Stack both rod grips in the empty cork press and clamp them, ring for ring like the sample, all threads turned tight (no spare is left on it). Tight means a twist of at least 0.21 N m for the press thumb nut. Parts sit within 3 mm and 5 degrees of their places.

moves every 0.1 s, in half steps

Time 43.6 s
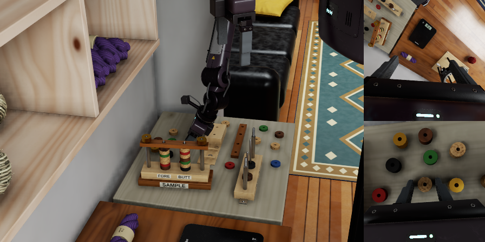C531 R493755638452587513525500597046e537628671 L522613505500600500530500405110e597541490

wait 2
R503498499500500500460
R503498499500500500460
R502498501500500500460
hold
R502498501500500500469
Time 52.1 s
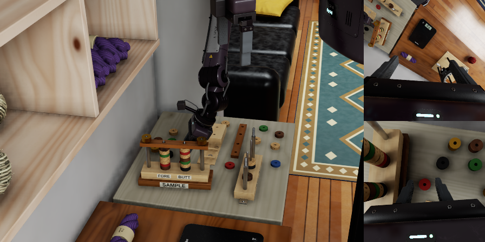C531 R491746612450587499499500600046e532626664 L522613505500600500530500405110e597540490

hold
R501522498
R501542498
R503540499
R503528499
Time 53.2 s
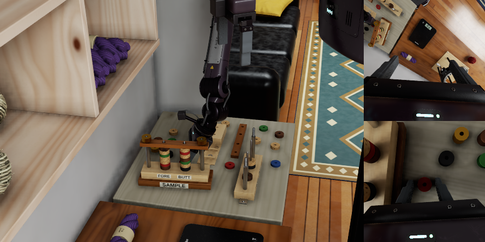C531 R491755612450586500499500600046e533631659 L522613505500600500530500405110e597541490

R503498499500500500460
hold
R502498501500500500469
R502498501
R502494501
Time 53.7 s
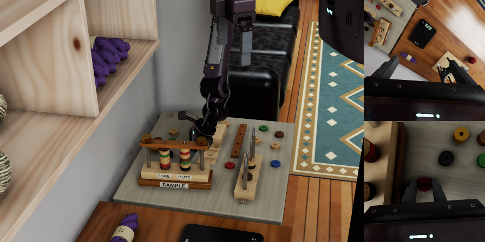C531 R491755612450587500499500600030e533631659 L522613505500600500530500405110e597541490

R502476501500502500500e494486504
R502454501500504500500e494472515
R502428501500506500500e496462529
R502408501500506500500e499452539
R502400501500508500500
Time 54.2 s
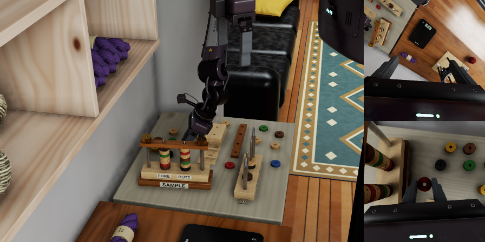C531 R491737612450587501504500600030e532622666 L522613505500600500530500405110e597541490

R506400501500508500500
R523406497502508501500
R542416494502510501500
R568444488500510500500
R590476484500510500500
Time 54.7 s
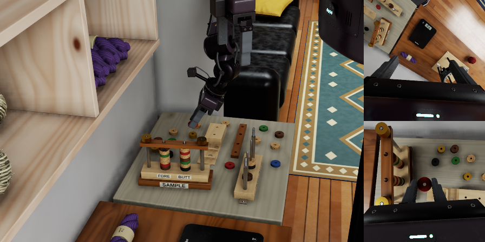C531 R502717611450586505512501599030e535615674 L522613505500600500530500405110e597541490

R602498481502508501500e490530472
R601506478503508499500e485542459
R596510465501508498500
R589510451500508500500e484572410
R571506441500508500500e453522360
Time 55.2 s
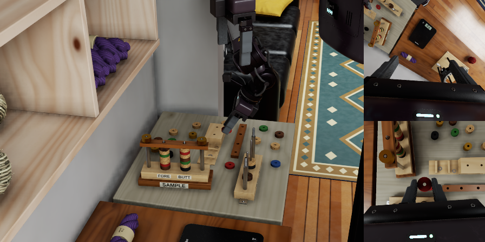C531 R528719601451587508519501598030e532629661 L522613505500600500530500405110e597541490

R548502444e438458325
R533498449502506501500e455434326
R534498441502508501500e485448337
R536498431502508501500e507464351
R532498442502506501500e514474391
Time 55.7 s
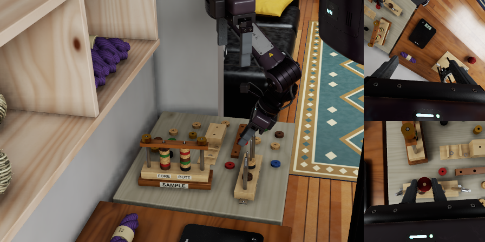C531 R537719584451586512524500597030e524618616 L522613504500600500530500405110e597541490

R524498460500504500500e515478430
R513498480e508486466
Re501494492
hold
hold
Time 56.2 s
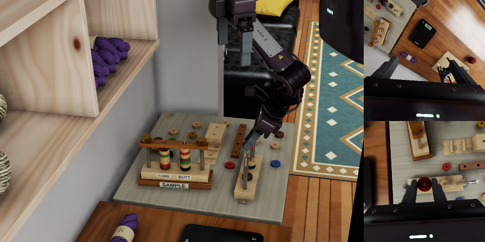C531 R539719580451586513525500597030e527615606 L522613505500600500530500405110e597540490

hold
hold
R502508501e502500496
R502518501e505500489
R502520501e506498485
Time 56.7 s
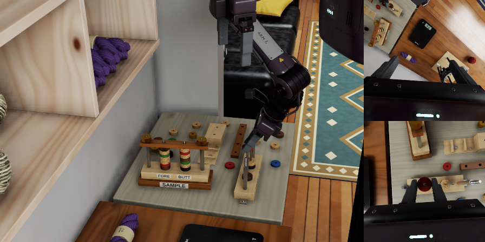C531 R539721580451586513525500597030e528615605 L522613505500600500530500405110e597541490

R502520501e506498487
R501528503e505508493
R505538504e506524501
R505552504e509542508
R505562504
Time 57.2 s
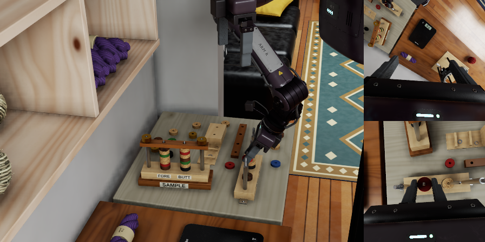C531 R539732580451586513526500597030e530621603 L522613505500600500530500405110e597541490

R505564504
R506560502e514550519
R504544502e508544527
R503528503e505528519
R501512503e502512510
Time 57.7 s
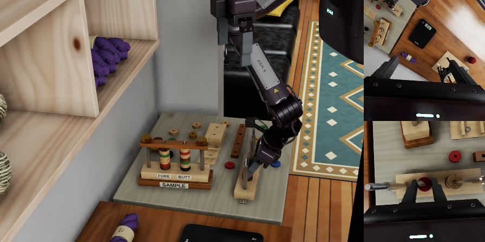C531 R540745580451586513525500597030e533632606 L522613505500600500530500405110e597541490

hold
hold
hold
R502500501500500500516
hold
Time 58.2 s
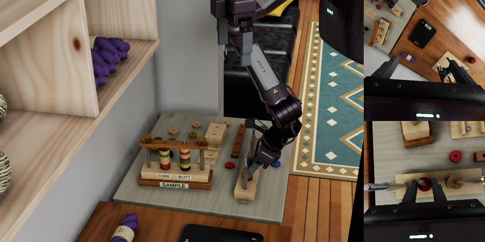C531 R540745580451586513525500597030e533633607 L522613505500600500530500405110e597541490

hold
hold
hold
hold
hold
hold
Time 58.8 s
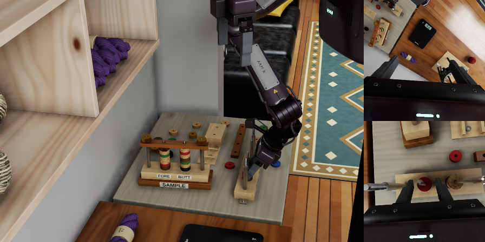C531 R540745580451586513525500597046e533633607 L522613505500600500530500405110e597541490

R501486503
R501464503
R500440504
R498418506
R484416522
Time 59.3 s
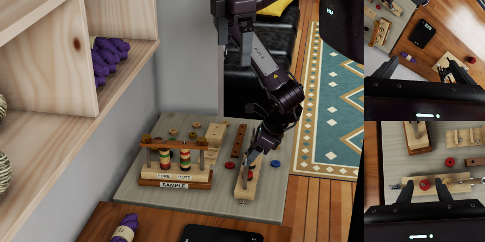C531 R539731581451586512525500597046e530627609 L522613505500600500530500405110e597541490

R464434543e464440548
R447466562e467446566
R438500574e473460584
R435520575e484486608
R435524575e494496626
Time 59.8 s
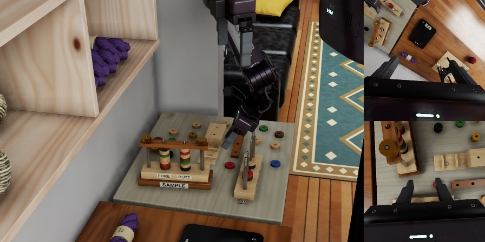C531 R523727598451586513525500597046e522616629 L522613505500600500530500405110e597541490

R436526577e508500628
R435526575500500500500e519500619
R436528573e525500604
R437528571e529500591
R437526571e531502579
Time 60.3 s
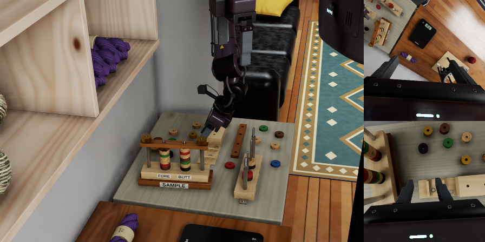C531 R505735619451586513526500597046e527617660 L522613505500600500530500405110e597541490

R437526571e534508567
R436526573e536516557
R436526573e533518545
R440526570e526518531
R441524566e517516516
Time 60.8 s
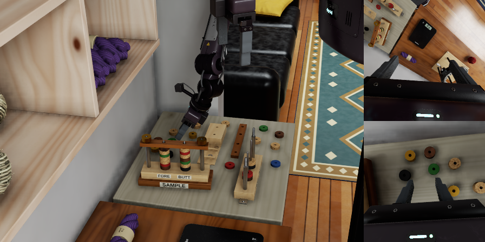C531 R487743638452587513526500597046e536620674 L522613505500600500530500405110e597541490

R452520556e507512503
R466512538e500508496
R482506521500500500500e498506495
hold
R502498501
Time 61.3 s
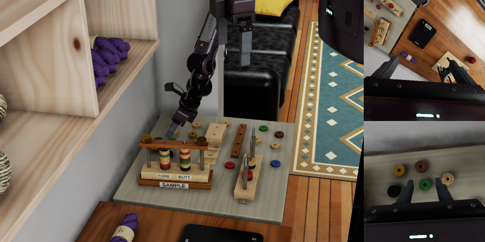C531 R480746646452587513526500597046e537622675 L521613505500600500530500405110e597541490

hold
hold
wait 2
R503496497
hold
hold
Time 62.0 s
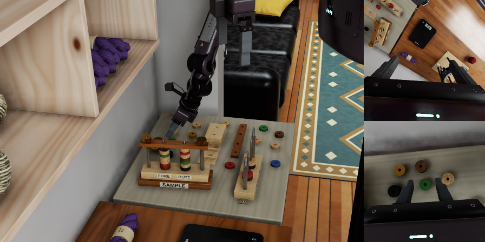C531 R480746646452587513526500597046e537622675 L522613505500600500530500405110e597541490

hold
R503520499
R503540499
R503540497
R502528496
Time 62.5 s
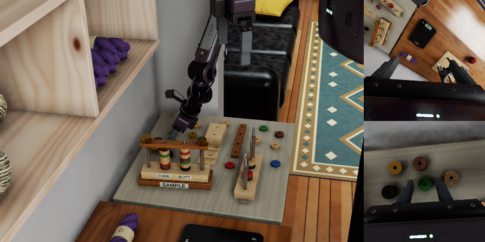C531 R480753646452587513526500597046e537626671 L521613505500600500530500405110e597541490

R503514497
hold
hold
hold
hold
R500498500500500500460
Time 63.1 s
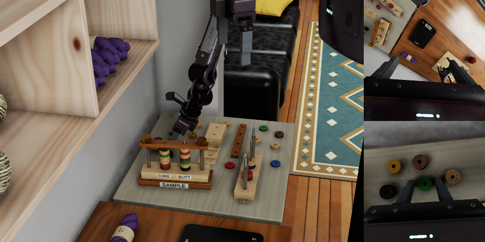C531 R480755646452587513526500597046e537628670 L522613505500600500530500405110e597541490

R500498500500500500460
R503498499500500500460
hold
hold
R503496499500500500463
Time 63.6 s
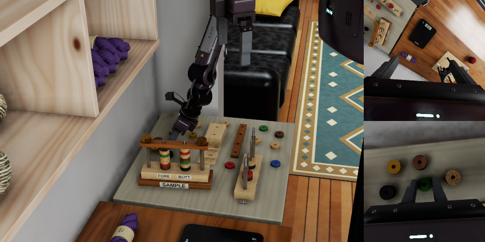C531 R480755646452587513526500597031e537628670 L522613505500600500530500405110e597541490

hold
hold
R507488494
R516468487
R532450477
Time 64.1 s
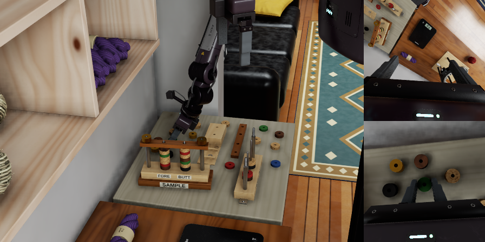C531 R482752644452587513526500597031e537626672 L521613505500600500530500405110e597541490

R551440463
R565442450
R575452443
R579460438e498496499
R581466437e493502491
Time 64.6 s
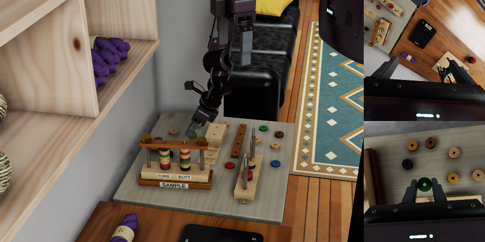C531 R499738631452587513526500597031e539620678 L522613505500600500530500405110e597541490

R580466436
R579466438
R581464439
R581466439
R575468443
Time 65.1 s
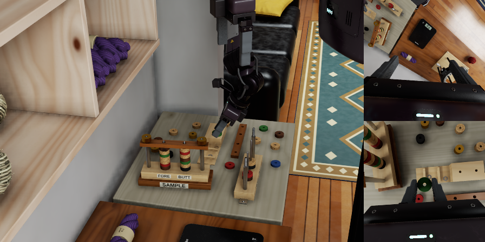C531 R521728614452587512526500597031e539627674 L522613505500600500530500405110e597540490

R565472450
R558476455
R549482458500498500500e563600475
R532488472e599594508
R520492493e602568520
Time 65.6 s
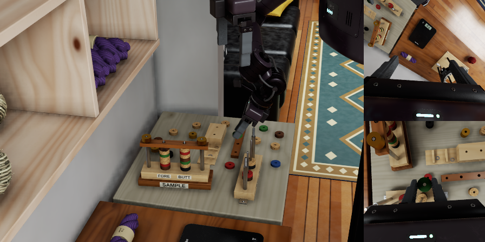C531 R534723602452587511525501597031e554651668 L522613505500600500530500405110e597541490

R519490497501502503500e579546510
R517490490e558534497
R517490486e544526493
R517490486e537520494
R519492486e531514494
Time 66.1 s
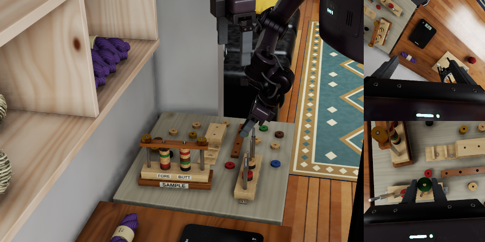C531 R539721600452587512526501597031e571660669 L522613505500600500530500405110e597541490

R522492485e527512494
R528488481e527510494
R526488485e521508496
R514494493e508504497
R503498497e501500498
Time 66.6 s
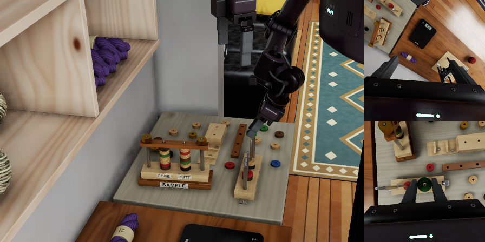C531 R544718596451587512526501597031e577663668 L522613505500600500530500405110e597541490

Re498500499
hold
hold
hold
hold
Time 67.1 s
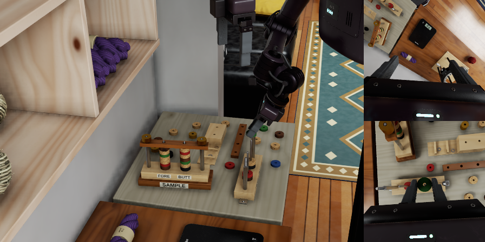C531 R544718596451587512526501597031e577663668 L522613505500600500530500405110e597541490

R504500502
hold
hold
R503510499e484494497
R503520499503500499500e469490496
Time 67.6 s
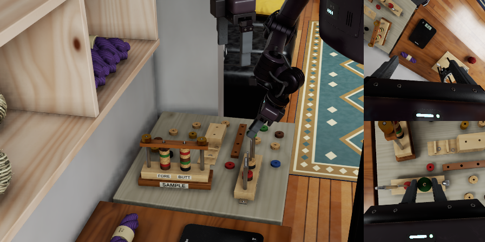C531 R544719596452587512525501597031e575662668 L522613505500600500530500405110e597541490

R500520500
R502520501
R503532499e437480495
R503550499498500499500
R502566501
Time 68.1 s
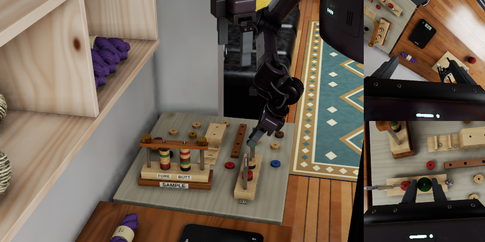C531 R544728596452587513526500597031e560657666 L522613505500600500530500405110e597541490

R502572501
R501560503
R503540503
R506518502
hold
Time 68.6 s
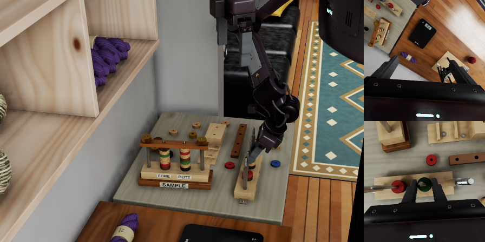C531 R544742596452587513526500597031e545650655 L522613505500600500530500405110e597541490

hold
hold
R500500500502500501515
hold
hold
